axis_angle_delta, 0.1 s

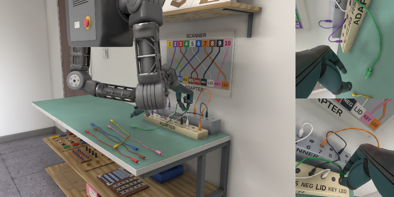R 399 -118 142, 9 -7 -99, 94 -31 10, 0, tips 15 36 124, 16 58 126, 7 45 66, -10 42 58. L 247 123 78, -23 74 -64, -96 -29 1, 13, tips 15 -28 124, 15 -67 125, 6 -44 74, -10 -40 66. Base. Camera -510 -971 444, 60 77 -20, 79 -61 0

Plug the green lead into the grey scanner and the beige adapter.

right position: 0.0 0.0 0.0; rotation: 0.31 -0.58 0.75 0.1; gripper: 0.0; thumb: 0.1 0.6 -0.2; index: 0.1 -0.7 -0.2; middle: 0.0 0.0 0.0; ring: 0.0 0.0 0.0
left position: 0.0 0.0 -0.2; rotation: -0.89 0.44 -0.14 0.1; gripper: 1.3; thumb: 0.0 0.1 0.0; index: 0.0 0.0 0.0; middle: 0.0 0.0 0.0; ring: 0.0 0.0 -0.1
base: 0.0 0.0 0.0
